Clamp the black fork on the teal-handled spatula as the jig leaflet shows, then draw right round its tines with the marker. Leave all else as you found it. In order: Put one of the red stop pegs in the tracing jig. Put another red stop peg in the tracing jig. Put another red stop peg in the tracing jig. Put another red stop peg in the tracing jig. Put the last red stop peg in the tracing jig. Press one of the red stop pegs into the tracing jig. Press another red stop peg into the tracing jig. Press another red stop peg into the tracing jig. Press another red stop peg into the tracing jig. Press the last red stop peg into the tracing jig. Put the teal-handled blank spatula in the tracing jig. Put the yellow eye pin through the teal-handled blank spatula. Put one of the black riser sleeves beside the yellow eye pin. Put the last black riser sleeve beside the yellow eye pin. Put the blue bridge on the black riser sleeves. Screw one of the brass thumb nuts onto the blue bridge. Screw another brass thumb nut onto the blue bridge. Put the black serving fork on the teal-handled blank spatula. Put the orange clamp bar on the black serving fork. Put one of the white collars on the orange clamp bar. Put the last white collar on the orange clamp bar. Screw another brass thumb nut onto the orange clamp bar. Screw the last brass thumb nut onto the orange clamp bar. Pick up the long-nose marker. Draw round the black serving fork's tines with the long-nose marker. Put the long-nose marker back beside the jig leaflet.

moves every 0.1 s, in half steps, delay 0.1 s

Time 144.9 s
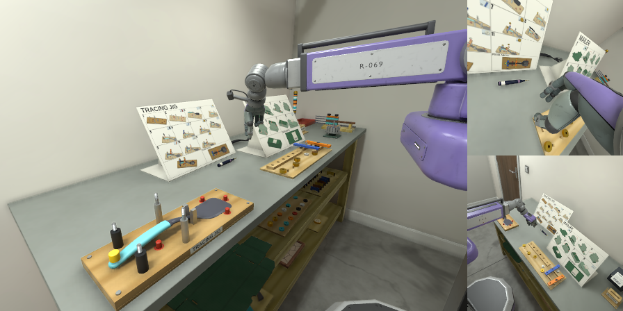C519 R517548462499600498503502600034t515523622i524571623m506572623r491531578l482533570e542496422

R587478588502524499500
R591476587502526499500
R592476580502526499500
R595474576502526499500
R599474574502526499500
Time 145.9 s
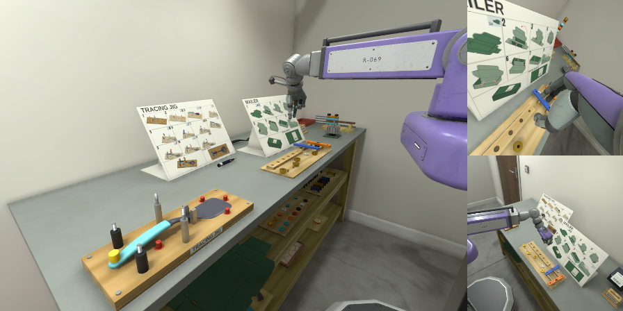C519 R569538504499600499545501589034t515523622i524572623m506572623r491531578l482533570e573487456

R600540558502522499500
R587566549501522497500
R567590538501520497500
R544602524502516499500
R524600514502512499500
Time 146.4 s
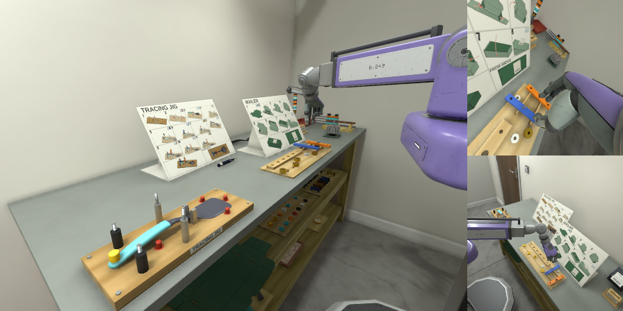C519 R593551518500600500562501579034t515523622i524572623m506572623r491531578l482533570e588498470

R509580505499508498500
R503554501499506498500
R500530500
hold
hold
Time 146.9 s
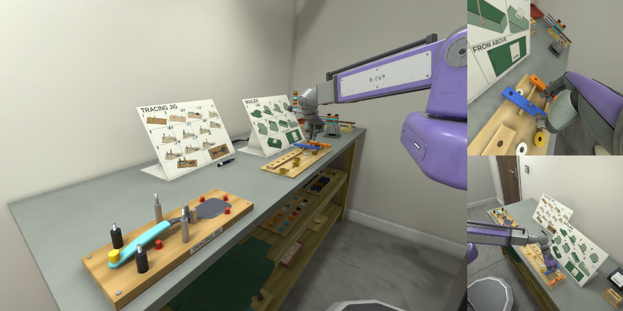C519 R597570520500600500567500574034t515523622i524572623m506572623r491531578l482533570e589514474

hold
R502500499
hold
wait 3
R499498498
hold
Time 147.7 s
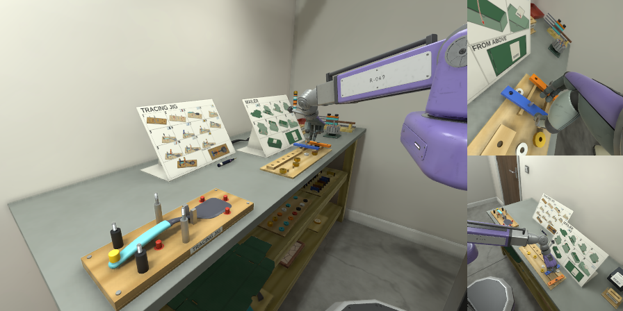C519 R597570520500600500567500574034t515523622i524572623m506572623r491531578l482533570e589514474

R499500498
R499500498
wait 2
R500508500
R500520500501500502500
R500526500
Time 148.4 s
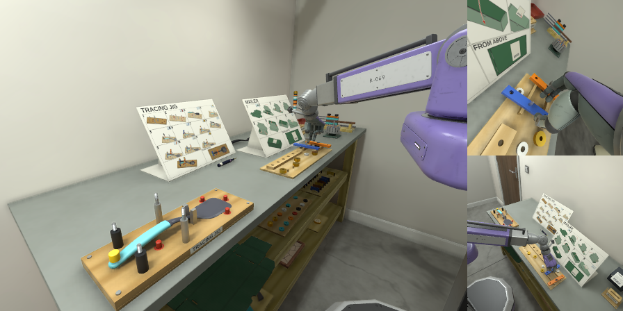C519 R597571519500600500567500574034t515523622i524572623m506572623r491531578l482533570e589515474

R500528500t500501500i500499500m500498500
R500526500t500505500i500495500m500495500
R499520498
R501512497t500504500i500495500m500495500
Rt500504500i500495500m500495500
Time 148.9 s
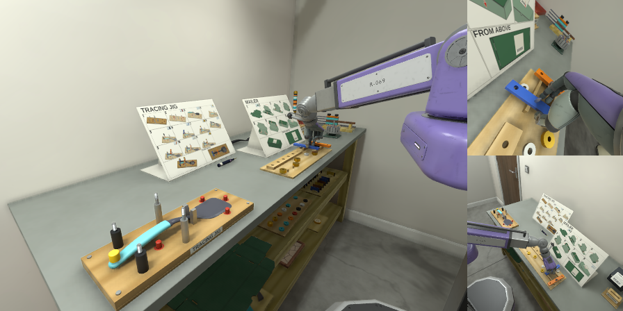C519 R596578519500600500567500574026t515527622i524568623m506568623r491531578l482533570e589520474

R500498500i500495500m500495500
Rt500504500i500495499m500495500
Rt500501500i500499500m500499500
Rt500506498i500498500m500498499r500499498l501499499
Rt501511496i499496499m500497498r500499496l501499496
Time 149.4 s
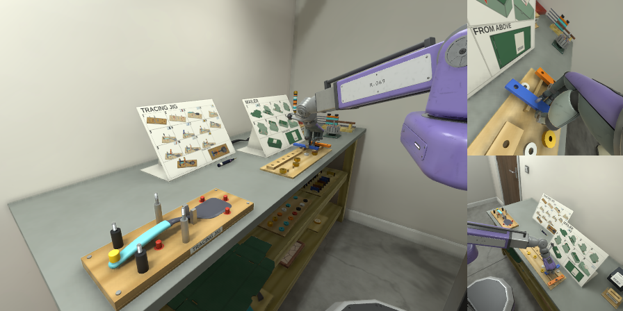C519 R596578519500600500567500574020t515528622i524563623m506563623r491531578l482533570e589521474

Rt501510497m500496498l502499496
R500496500500498500500i499494499m500494498r500499496l502500496
R500484500498494501500r500499496l502500496
R499466498496488500500r500499496l501499496
R497442497487470499500r500499496l501499496
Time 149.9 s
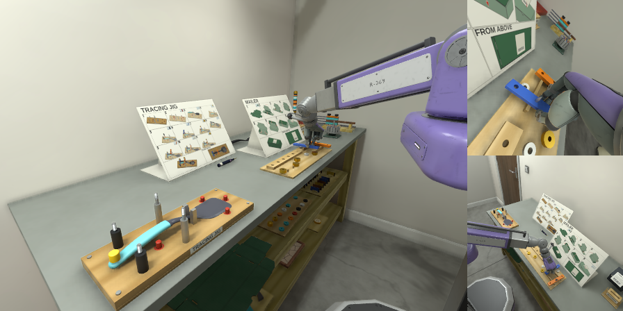C519 R596577519499600499566501575018t515530622i524563623m506563623r491530573l483532564e589520474

R490420493478450499500t501510497r500499496l500499496
R479410483473436499500
R467410471473428499500r500499496l500500498
R455424457476426500500r500500496l500501498
R443440446478426501500
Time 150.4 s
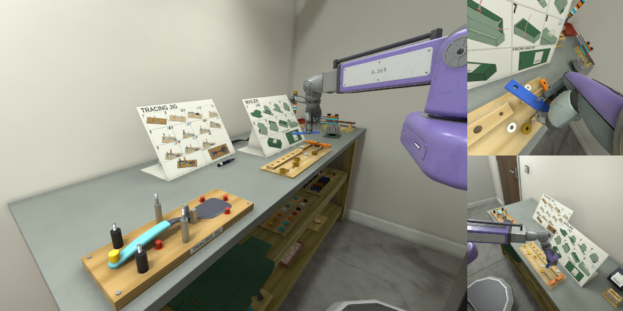C519 R592557515506598481525517595018t515529622i524562623m506562623r492529568l483530559e594500474

R436456439481424502500r500500497
R431470432481424502500r500500497
R431482428484424503500
R427490425485424505500
R427496423487424506500
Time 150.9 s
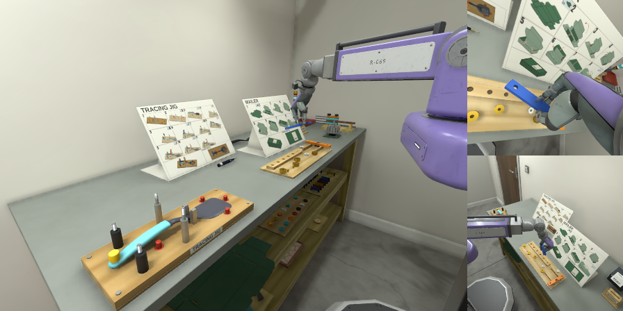C519 R576546499522594475459533585018t515529622i524562623m506562623r492529565l483531556e589489466

R425500419488424507500
R428502416489424509500
R426504412490422511500
R425504411490424513500
R423504405490424513500
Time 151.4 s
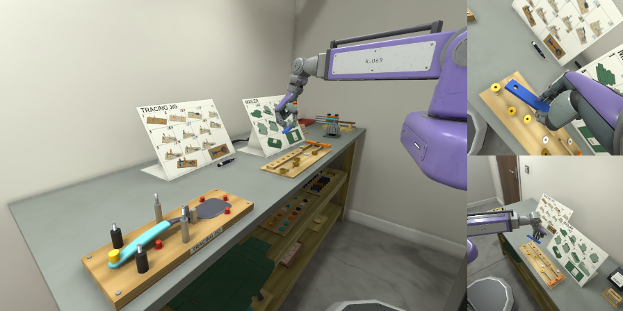C519 R556546478531594486412534534018t515529622i524562623m506562623r492529565l483531556e579489457

R421504401492426517500
R421504400493428518500
R422504397493432518500
R423504396491436519500
R427502399492444521500
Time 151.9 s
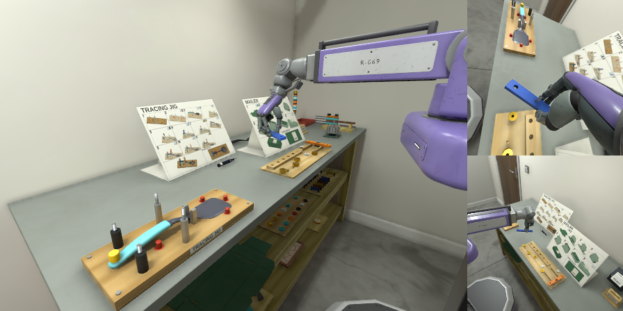C519 R535546453522597500407521469018t515530622i524562623m506562623r492529565l483531556e564491446

R424502398494448520500
R423502396494452520500
R427502399493458518500
R426502397493470514500
R424502398495484509500
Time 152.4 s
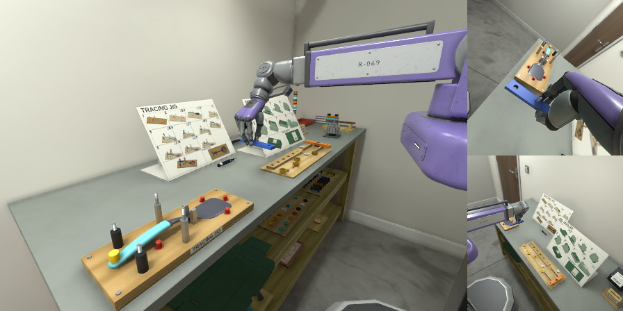C519 R513547426504600502430505429018t515529622i524562623m506562623r492529565l483531556e548494432

R422502397
R422502399
R423502401498500501500
R422502399
R421504400
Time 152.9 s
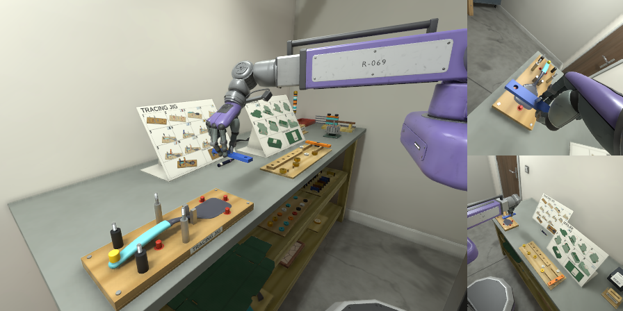C519 R492547399501600501436501423018t515529622i524562623m506562623r492529565l483531556e530495413

R421504401
R421504400
R421506401
R421508401
R420510402
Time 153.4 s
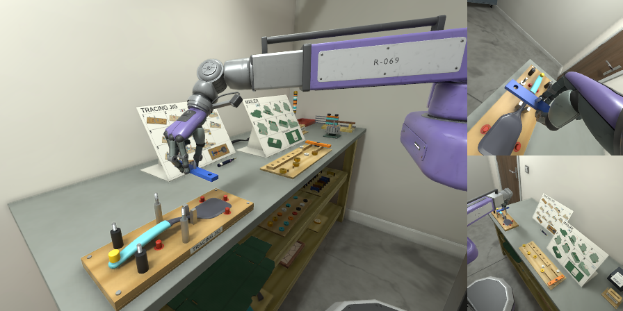C519 R471548373501600501436501423018t515529622i524562623m506562623r492529565l483531556e510496392

R418516403
R422524408
R430538417
R440548428
R464550457
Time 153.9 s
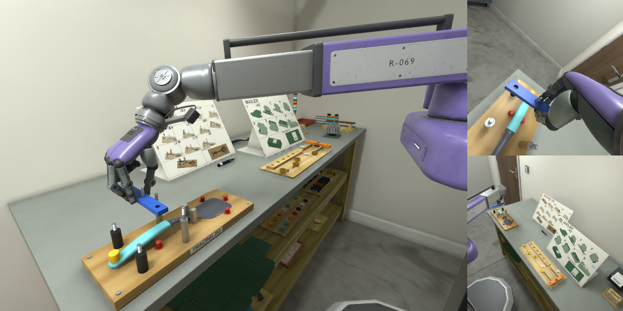C519 R449554348501600501436501423018t515529622i524562623m506562623r492529565l483531556e489500372

R486542482
R500524496
R502510499
hold
hold
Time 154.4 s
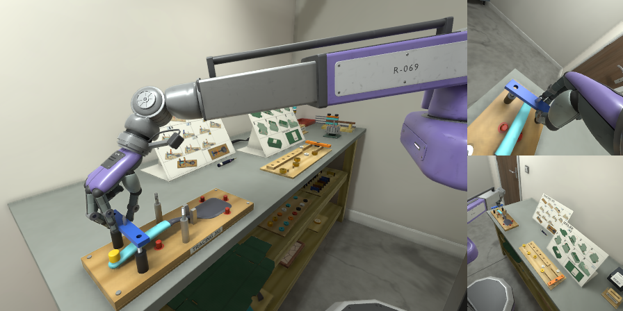C519 R444562342501600500436501424018t515529622i524562623m506562623r492529565l483531556e484508367

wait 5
R505496502
hold
Rt502510497i500496499r500500498
hold
hold
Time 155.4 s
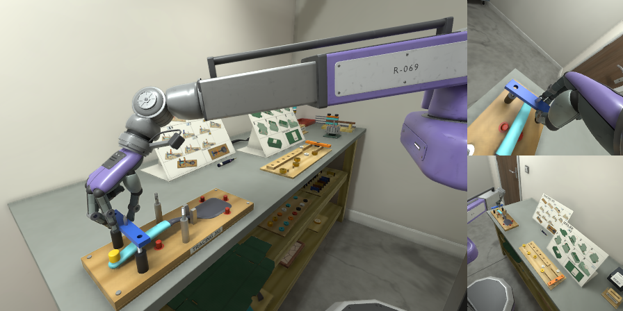C519 R444562342500600500435501424018t515529622i524562623m506562623r492528565l483531556e484508367

R499504503498500501500
R497510503496500502500
R497512503496500502500
R501510502
R503514501
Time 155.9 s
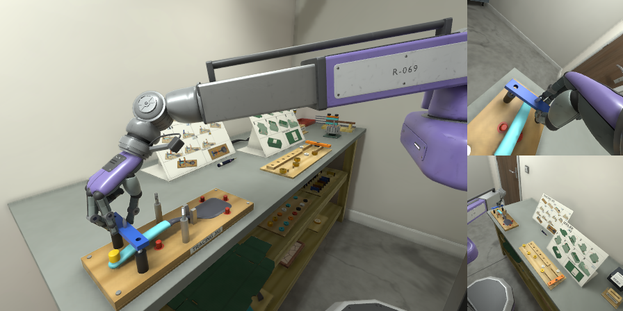C519 R443564343500600498435499424018t516529622i524562623m506562623r492528564l483531556e484510368

R503520501
R503522501
R503514501t502508498i499497499m499496498
R503504501t501503500i500499500m500498500r500500499
R503502501t500499500i500501500m501500500r500500501
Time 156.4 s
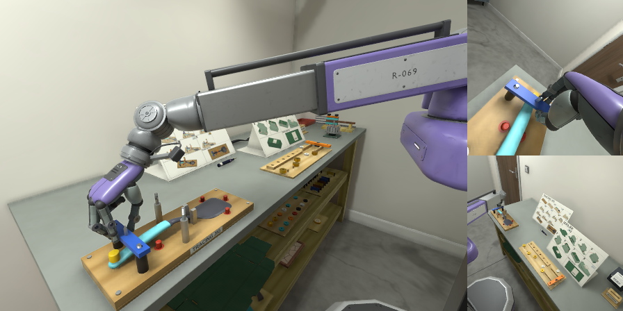C519 R443569343500600498435499424018t515530622i524563623m506563623r492528564l483531556e484514368

Rm500501500r499500500
Rt500499499i500501500r500500499
Ri500501500m500501499r500500499
Rt500497500i500503500m500503500
Rt500497500i500503500m500503500
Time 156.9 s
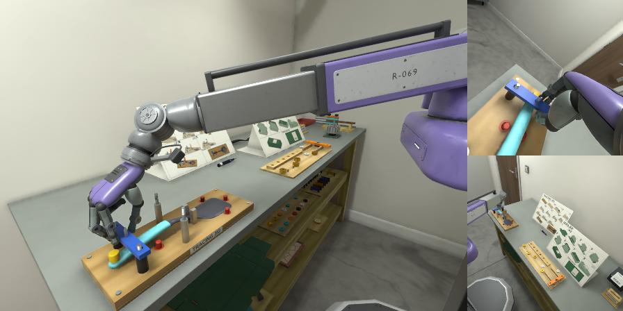C519 R443570343500600498435499424022t515528621i524564623m506564623r492528565l483531557e484515368

Ri500504500m500504500r500500503l500499504
R502496499t500500501r500501506l499500505
R503490501l500500506
R503484501t500501500l500500506
R503480501r499502507l500501509
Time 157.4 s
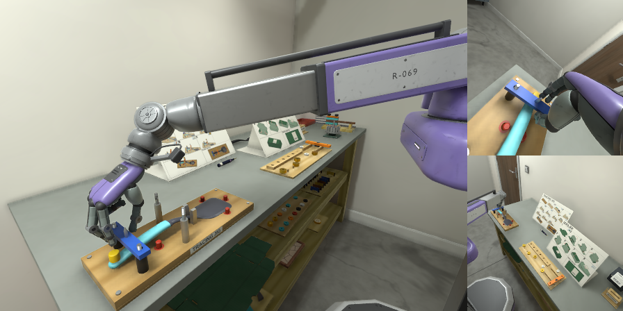C519 R443569343500600498435499424029t515526622i524569623m507569623r492529570l482531561e484514368

R503482501r499501503l500500505
R503488501r499501503l500500504
Rr500501502l500501502
hold
Rl500501502
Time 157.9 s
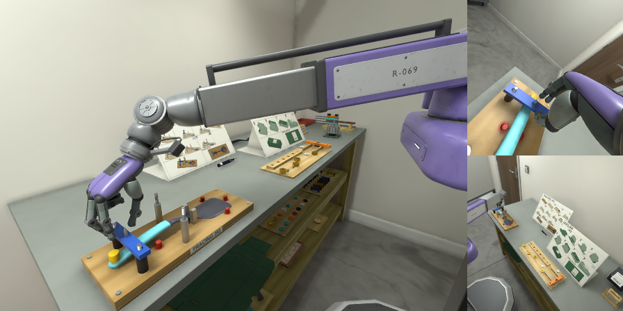C519 R444566343500600498435499424028t515526622i524569623m507569623r491531577l482531569e484512368

hold
Rt500496501i499505500m499497499
Rt499485503i497517500m499488495
Rt499473502i495527498m499477482
Rt500471499i493528495m500473473
Rt500478497m502483474
Ri496509497m502491485
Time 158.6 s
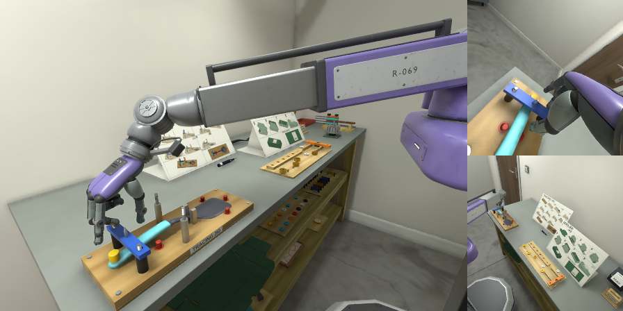C519 R444566343500600498435499424053t514502624i519595622m505546607r491532578l482532570e484512368

Rt500495499m500496493
Rm500497494
R501494502t501503500i500498500
R506480508t500507500i500495501
R513462518t500510500i500493502
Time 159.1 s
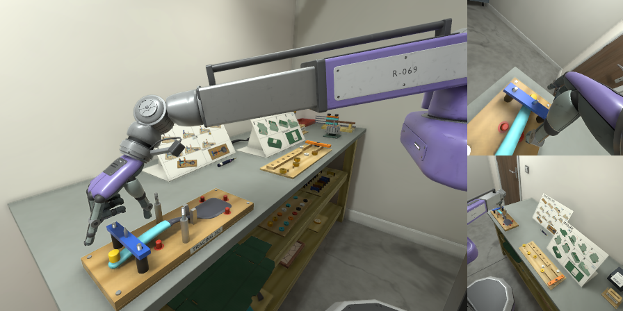C519 R443566343500600498435499424064t515491622i515603619m506536588r491532578l482532570e484512368

R529450546500502500500t500510500i500492503
R545446576500504500500t500511500
R558452597499506498500t500511500i500495501
R563462608499506498500t500510500i500494501
R564472610501508497500t500507500i499492501
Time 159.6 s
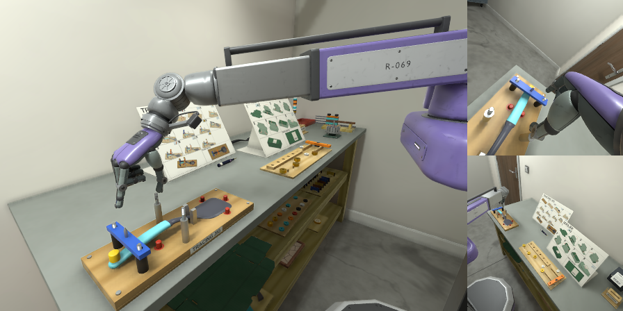C519 R452554358500600498433498425043t515507622i516593622m506536587r491532578l482532570e493502380

R566478611501510497500t500506500i499493501
R568484610501512497500i500492501
R570486613501514497500t500504500i500491500
R572490613500516496500t500503500i500494500
R572492613500518496500t500505500i500496500
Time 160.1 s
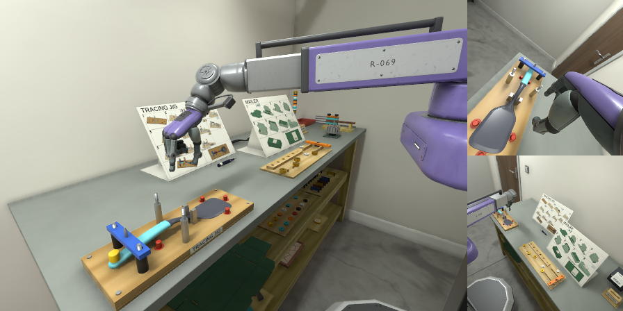C519 R470549387501600498426499432027t515516622i515581623m506536587r491532578l482532570e512497403

R572494613500520496500i500495500
R571496611500522496500t500498500i500494500m500500499
R573498610500526496500t500495500i500499500m500501500
R575500611500530496500t500498500i500499500m500500501
R575500609500532496500t500504500m500500501
